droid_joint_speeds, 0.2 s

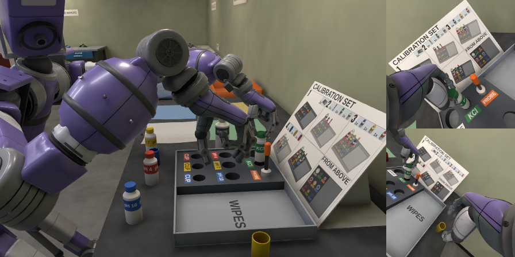R joints 97 59 -34 98 69 -92 17, 562 -324 233, 0 0 -100, 99 17 0, 44, tips 15 17 124, 24 76 125, 6 76 125, -10 40 66. L joints 121 8 -86 48 69 -62 34, 727 14 140, 0 0 -100, -99 17 0, 20, tips 15 -29 125, 24 -64 126, 6 -63 125, -10 -43 56. Torso joints 384. Base. Camera 493 -816 480, 3 93 -36, 100 -4 -3

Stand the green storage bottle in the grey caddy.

[0.00, 0.00, 0.00, 0.00, 0.00, 0.00, 0.00, 0.55, 0.000, 0.000, 0.000, 0.000, 0.000, 0.000, 0.000, 0.000, 0.000, 0.000, 0.000, 0.000, -0.04, 0.07, 0.00, 0.14, -0.05, 0.05, 0.09, 0.95, 0.000, 0.000, 0.000, 0.000, 0.000, 0.000, 0.000, 0.000, 0.000, 0.000, 0.000, 0.000, 0.000, 0.000, 0.000, 0.00]
